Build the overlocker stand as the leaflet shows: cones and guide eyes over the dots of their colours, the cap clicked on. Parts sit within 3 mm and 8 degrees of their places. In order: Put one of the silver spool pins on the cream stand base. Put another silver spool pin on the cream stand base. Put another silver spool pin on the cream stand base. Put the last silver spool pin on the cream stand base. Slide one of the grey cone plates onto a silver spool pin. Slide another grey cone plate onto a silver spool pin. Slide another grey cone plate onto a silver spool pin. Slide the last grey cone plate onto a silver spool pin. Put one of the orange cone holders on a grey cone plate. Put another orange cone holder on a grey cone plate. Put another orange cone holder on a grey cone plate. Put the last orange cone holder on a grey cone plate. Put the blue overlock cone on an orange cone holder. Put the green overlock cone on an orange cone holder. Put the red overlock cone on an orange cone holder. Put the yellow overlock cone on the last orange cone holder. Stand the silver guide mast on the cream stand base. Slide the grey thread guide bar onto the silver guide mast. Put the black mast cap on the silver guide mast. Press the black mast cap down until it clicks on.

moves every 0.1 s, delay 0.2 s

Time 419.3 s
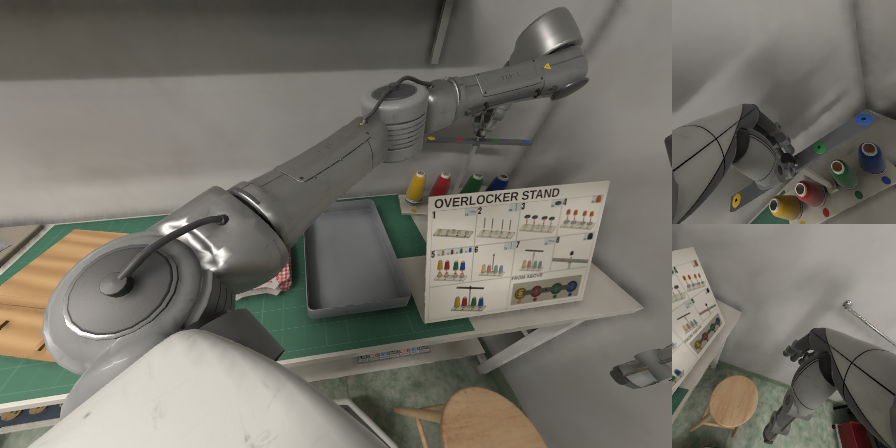C545 R579558259500600500599500490104t509490633i525612635m507613635r489613631e617480214 L604567407500600501492501400011t516465634i526439635m507438635r489453560e523538342

Lt496486496
Lt496486495
L498499498t496486495
Lt496486495
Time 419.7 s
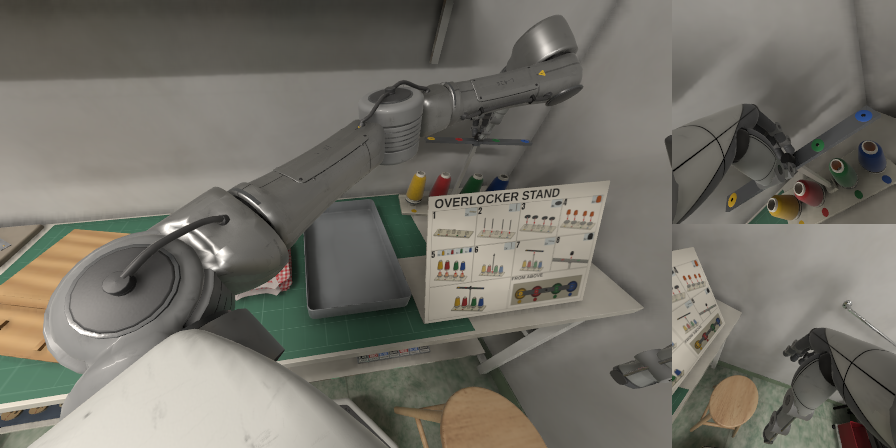C545 R579558259500600500599500490104t509490633i525612635m507613635r489613631e617480214 L604569407500600501492501400011t516465634i526439635m507438635r489453560e523539343

Lt495486496
Lt497491498i499503499m500505498
Lt499498500i500501500m500501500
Lt500500499i500499500m500499500
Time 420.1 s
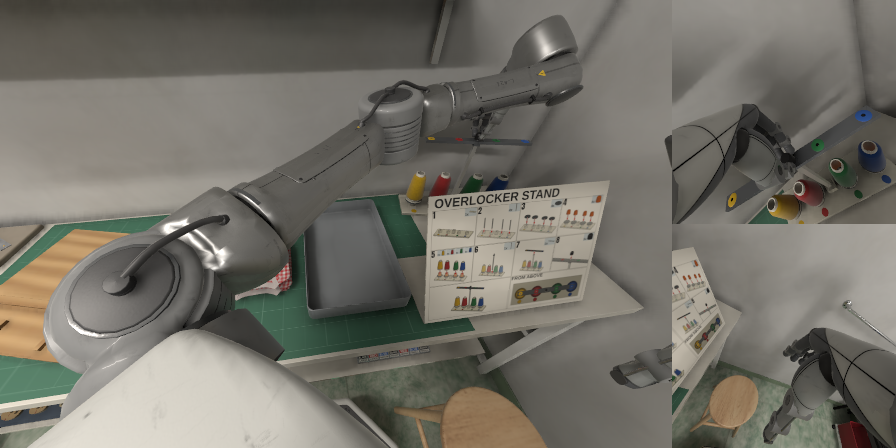C545 R579558259500600500599500490104t509490633i525612635m507613635r489613631e617480214 L604569407500600501492501400011t516465634i526439635m507438635r489453560e523539343

hold
Lt500500499i500499500m500499500
Lt500501500i500499500
Lt499503501i500496500m500497500
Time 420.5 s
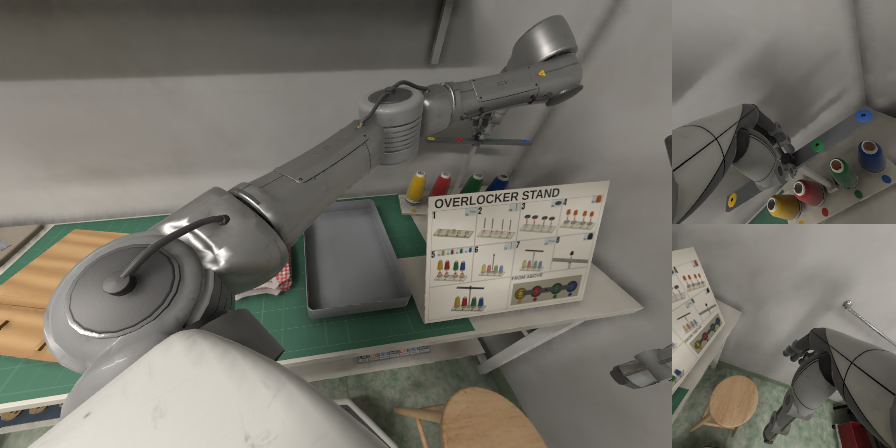C545 R579558259500600500599500490104t509490633i525612635m507613635r489613631e617480214 L604569407500600501492501400014t516467633i526437635m507436636r489453560e523539343

Lt499504500m500496499
Lt500502500
Li500496500m500496500r500502505
L498498499
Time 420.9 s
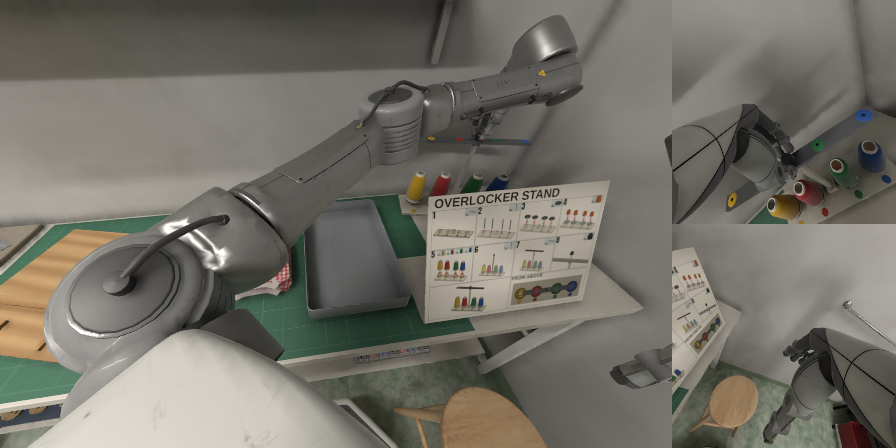C545 R579558259500600500599500490104t509490633i525612635m507613635r489613631e617480214 L604569407500600501492501400021t515470634i526434635m507433635r489453560e523539343

L498493499t500499501i499497500r500501506
L498488498t500498501r500501506
L498484498r500501505
L498485498t500499500r500501504
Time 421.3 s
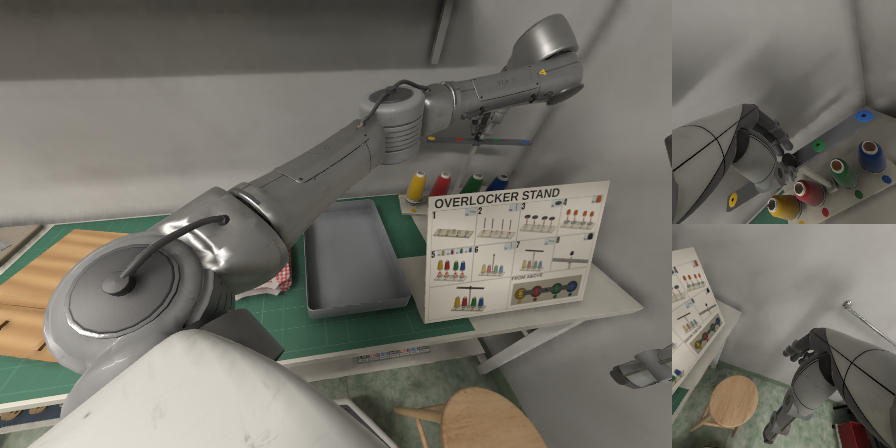C545 R579558259500600500599500490104t509490633i525612635m507613635r489613631e617480214 L604567407500600501492501400024t515470634i526430635m507430636r489455566e523538342

L498489499r500501502
L498494499
hold
hold
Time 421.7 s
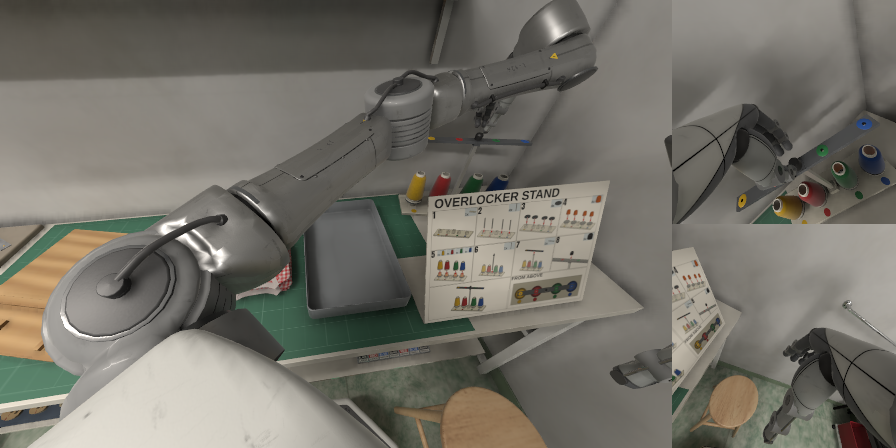C545 R579558259500600500599500490104t509490633i525612635m507613635r489613631e617480214 L604562407500600501492501400023t515469634i525430635m507430636r489456571e525535340

hold
Lt501496500i501492501m500498501
Lt504475497i503468500m500487504r500501511
Lt509451486i504437487m500450502r498485543
Lt513437471i502431473m499421484r494435556
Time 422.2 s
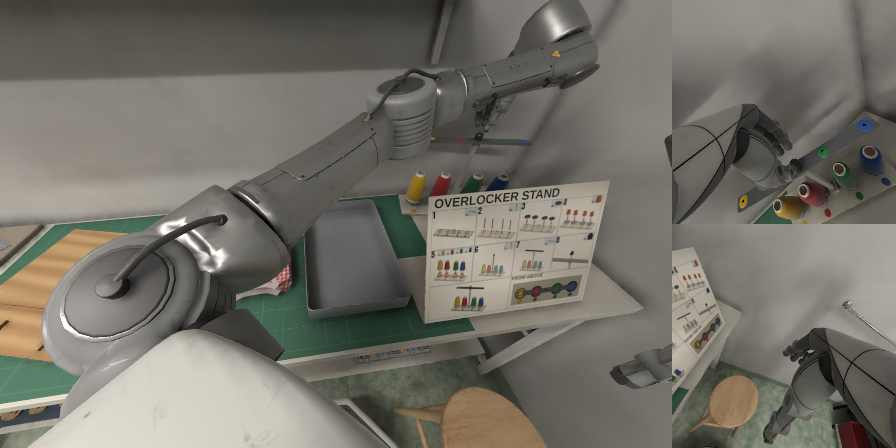C545 R579558259500600500599500490104t509490633i525612635m507613635r489613631e617480214 L605562407500600501492501400024t516466634i526425636m507428636r489457572e525535339

Lt511449469m498428475r492390522
Lt507472478i499479484r494403489
Lt502491492i500492492m499487490
Lt500501500i498503503m499501501r499488489
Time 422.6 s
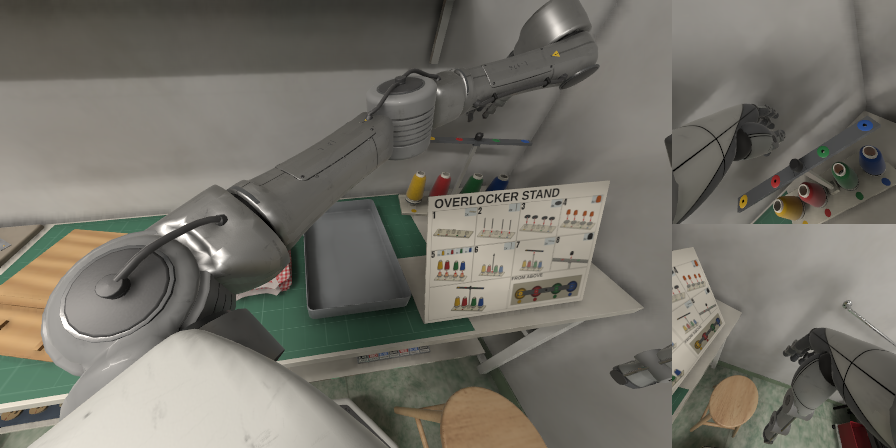C545 R579558259500600500599500490104t509490633i525612635m507613635r489613631e617480214 L605562407500600501492501400036t529401607i529352612m506346621r482372626e525535339

Lt498510503i492530522m499529516r500513510
Lt496526498i489567531m499585511r503560523
Lt494545487i493588519m501601475r507600497
Lt494545483i498569504m503575448r508591454
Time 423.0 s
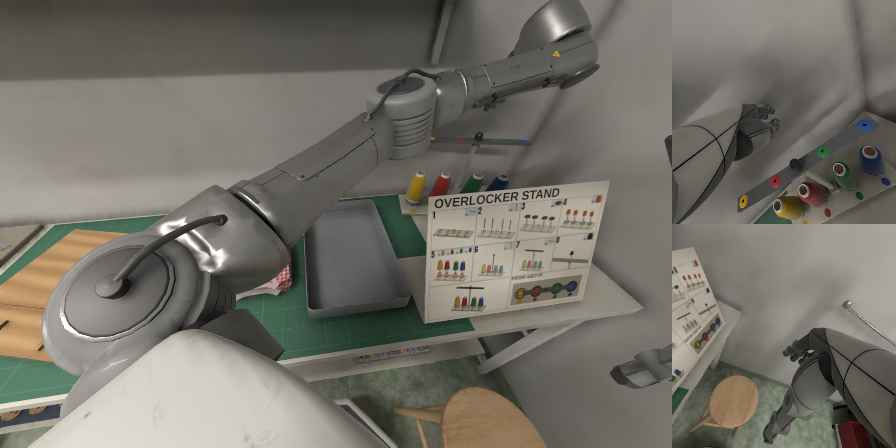C545 R579558259500600500599500490104t509490633i525612635m507613635r489613631e617480214 L605562407500600501492501400023t529402604i523366623m504359629r481354614e525535340

Lt497528483i501537497m502530455
Lt499508492
Lt499505498i500505499m500501494
Lt500503499r500500494
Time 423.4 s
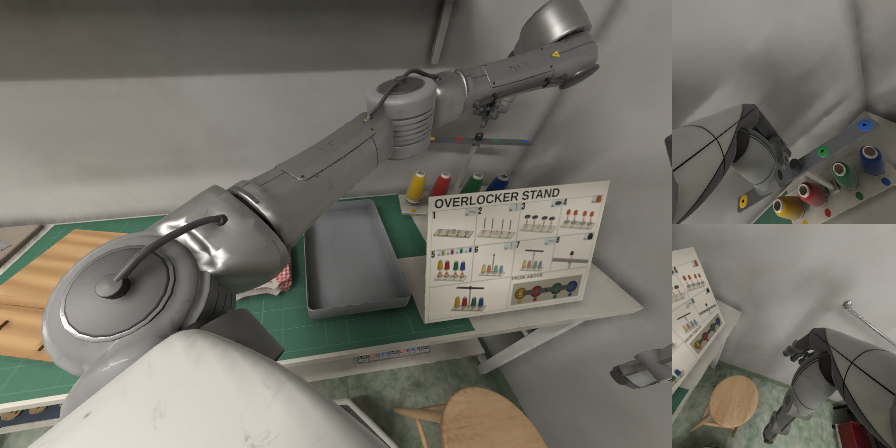C545 R579558259500600500599500490104t509490633i525612635m507613635r489613631e617480214 L605562407500600501492501400000t523449588i518444636m506452584r489456579e525535340

L497501498501500499500e496500504
L496502497504500498500
L495504497507500496500i500501500
L494506496509501494500
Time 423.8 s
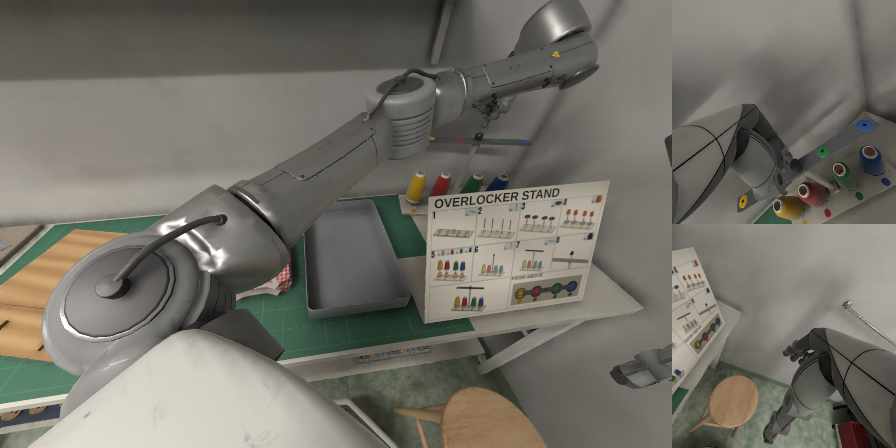C545 R579558259500600500599500490104t509490633i525612635m507613635r489613631e617480214 L604562407501600502492502400000t522452587i518448635m506453581r489457572e522535343

L495505497509501494500
L496504497507500495500
L498502497504500497500
L499501498
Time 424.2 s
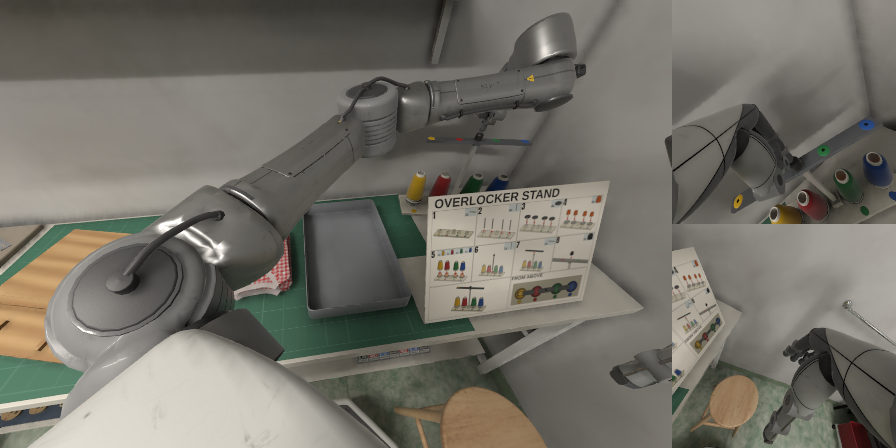C545 R579558259500600500599500490104t509490633i525612635m507613635r489613631e617480214 L603565407508599515492515402000t522453587i519449634m506453581r489457571e512540351

hold
hold
hold
hold
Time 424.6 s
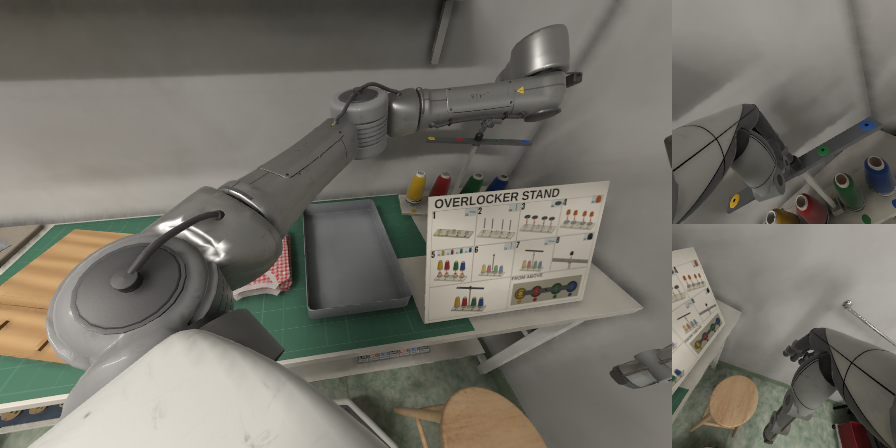C545 R579558259500600500599500490104t509490633i525612635m507613635r489613631e617480214 L603565406510598517493518402000t522453587i519450634m506453581r489457571e511541351

hold
hold
L500499499
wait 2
L498498500
L498499500
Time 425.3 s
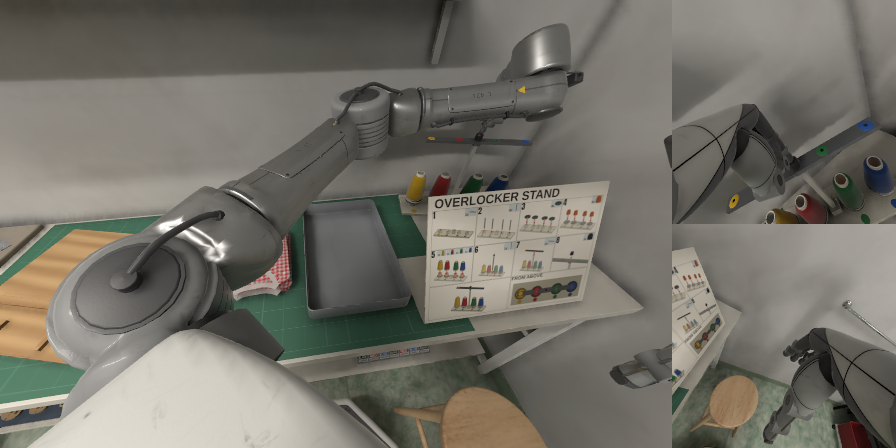C545 R579558259500600500599500490104t509490633i525612635m507613635r489613631e617480214 L604565406510598517492518402000t522453587i519450634m506453581r489457571e511541351

L498502499
L499506499
L499507499
L499508499
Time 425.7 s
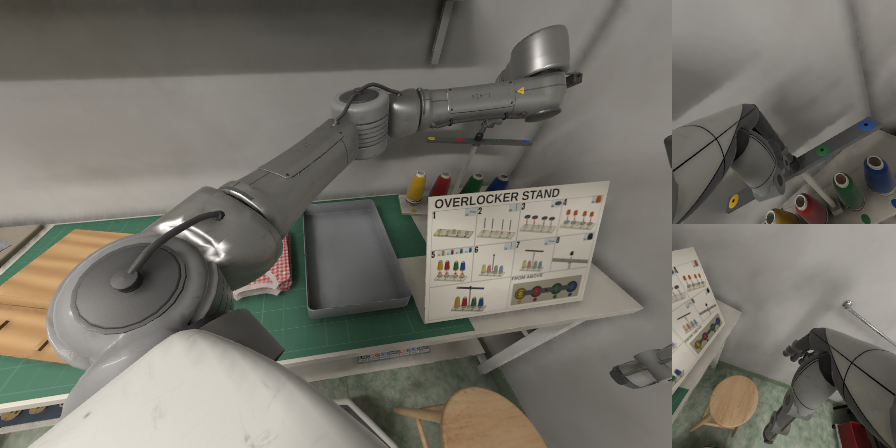C545 R579558259500600500599500490104t509490633i525612635m507613635r489613631e617480214 L604566407510598517493518402000t522453587i519450634m506453581r489457571e511542351

L499511500500500500500i500498501
L499514500i500497501
L499516500
L500518501
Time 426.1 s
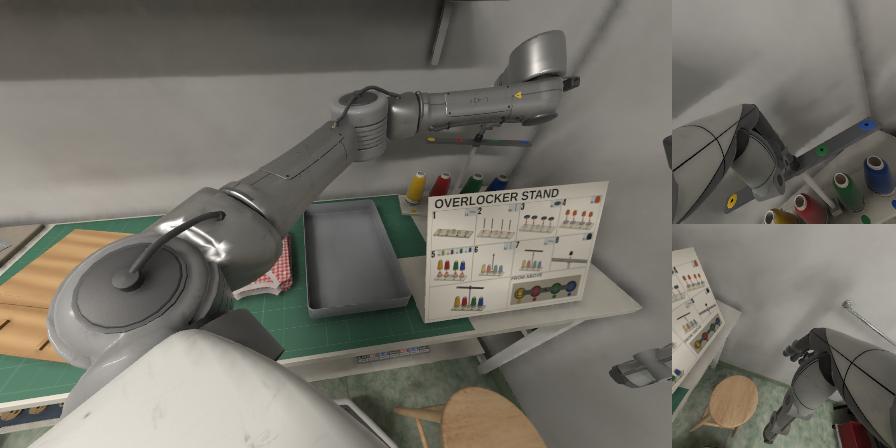C545 R579558259500600500599500490104t509490633i525612635m507613635r489613631e617480215 L604566407511598518493519402000t522453587i519450634m506453581r489457571e511543353

Li499497501
Li499497501
hold
Li499496501
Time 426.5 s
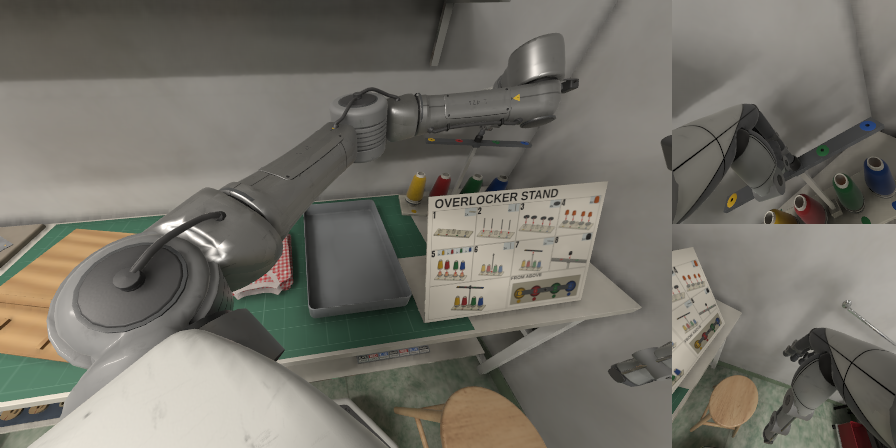C545 R579559260500600500599500490104t509490633i525612635m507613635r489613631e618480216 L604567407511598519493520402000t522453587i519450634m506453581r489457571e511543353

L499517501i499495501
L499513501
L499507501i499495502
L500498501
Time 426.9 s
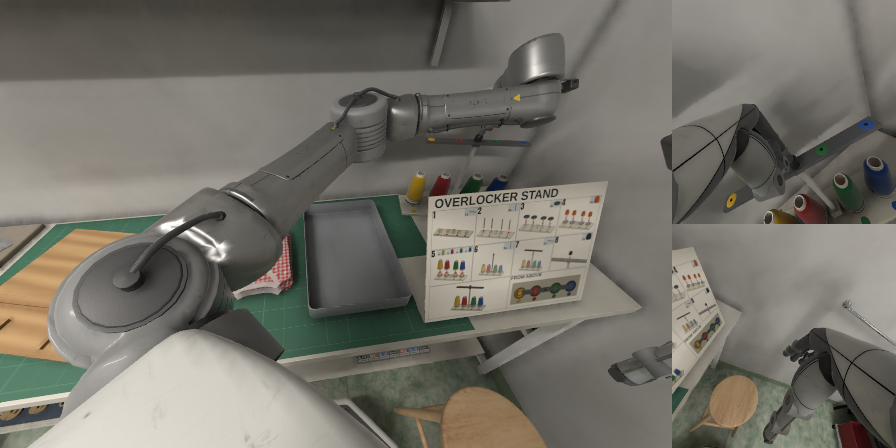C545 R579558260500600500599500490104t509490633i525612635m507613635r489613631e618480216 L604567407511598519493520402000t522453587i519450634m506453581r489457571e511543353

L499491500i499494502
L499486496i499496501
L498484490i500501500
L499489484i501503499
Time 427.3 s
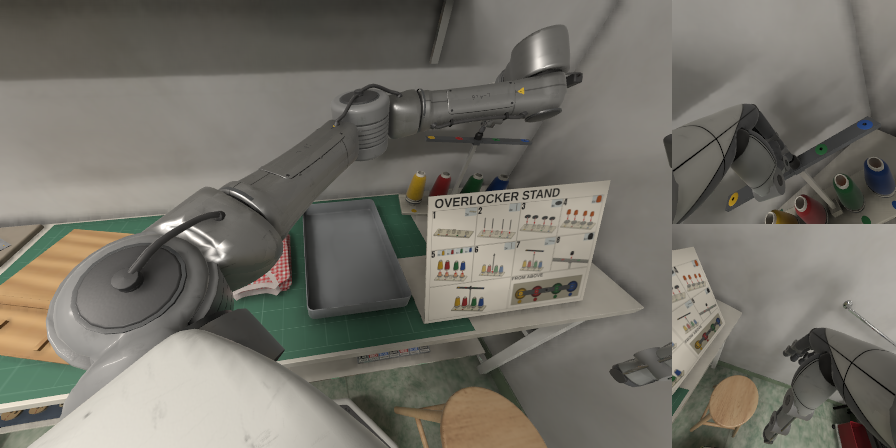C545 R579558259500600500599500490104t509490633i525612635m507613635r489613631e617480214 L604564406510598517493518402000t522453587i518445636m506453581r489457571e511541351

L500496479
L501500473
L501500468i500501500e500500500
L501499464e502499499
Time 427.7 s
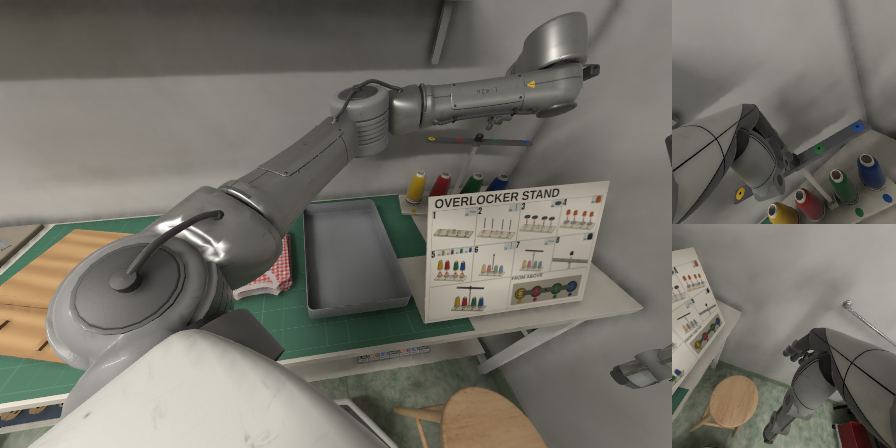C545 R579558259500600500599500490104t509490633i525612635m507613635r489613631e617480214 L604561398510598518493518402000t522453587i519448635m506453581r489457571e511541351

L501498464e503500498
L502500468e504501497
L502500475e507501496
L501500482
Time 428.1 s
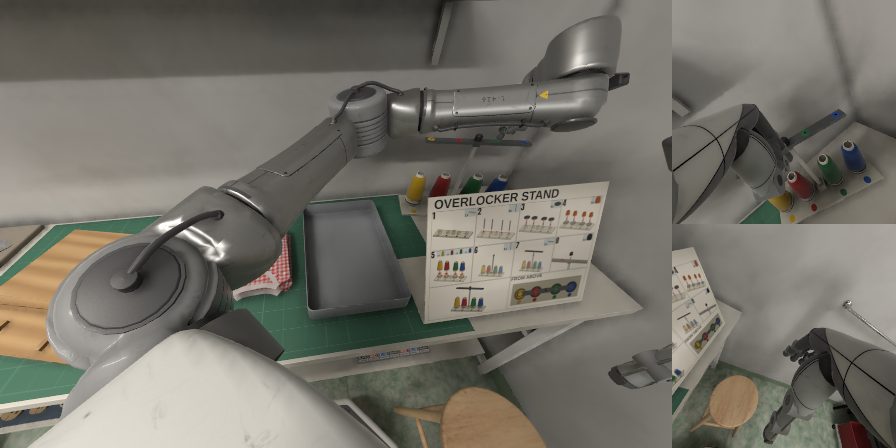C545 R579559259500600500599500490104t509490633i525612635m507613635r489613631e617480215 L605562385511598518493519402000t522453587i519448635m506453581r489457571e511541352

L499499488
L499499494
hold
hold
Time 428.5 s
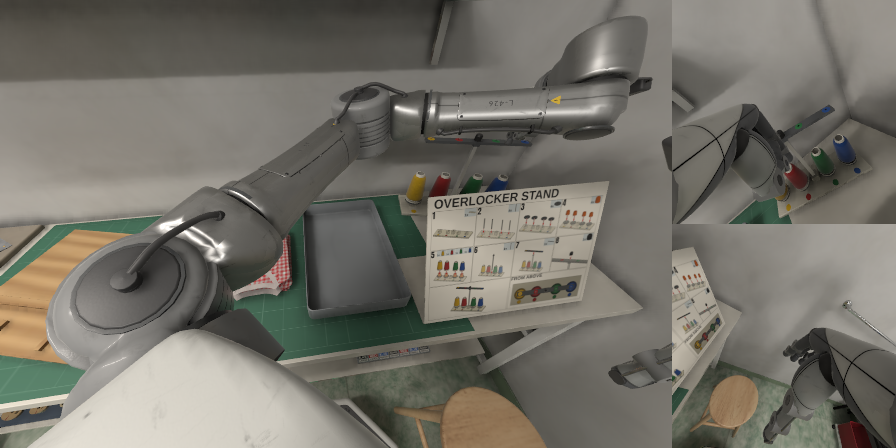C545 R579559259500600500599500490104t509490633i525612635m507613635r489613631e617480215 L606562379510598518493518402000t522453587i519448635m506453581r489457571e512541351

hold
hold
hold
hold
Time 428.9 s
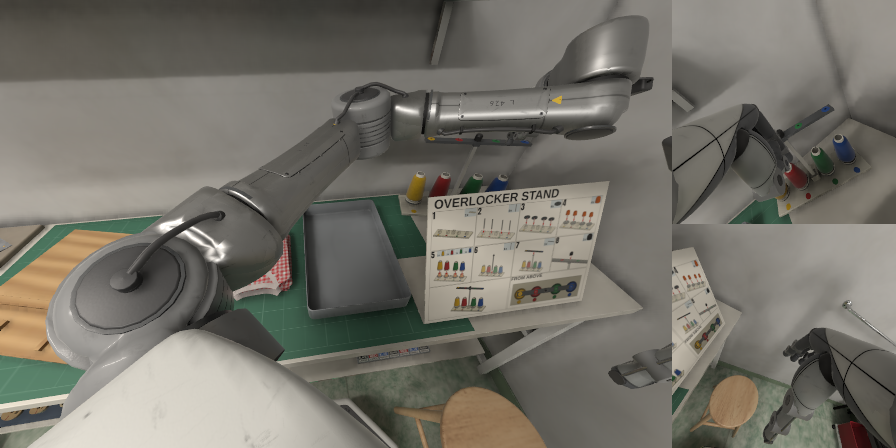C545 R579559259500600500599500490104t509490633i525612635m507613635r489613631e617480215 L606562379510598517493518402000t522453587i519448635m506453581r489457571e512541351

hold
hold
hold
hold
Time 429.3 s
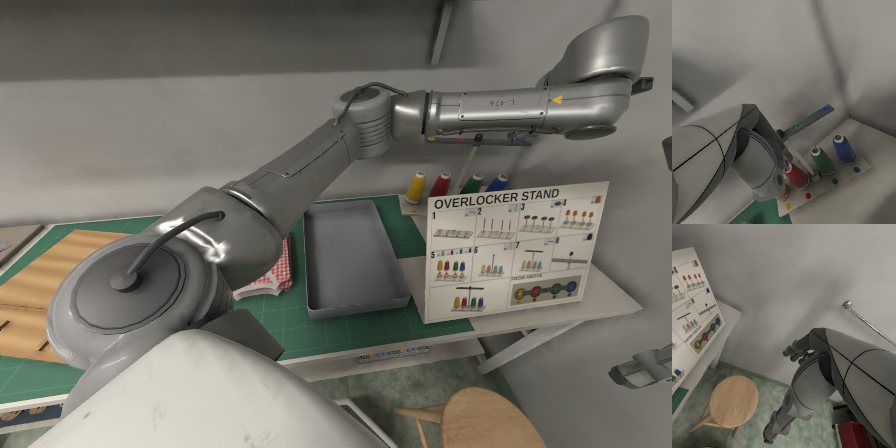C545 R579559259500600500599500490104t509490633i525612635m507613635r489613631e617480215 L606562379510598517493518402000t522453587i519448635m506453581r489457571e512541351

done
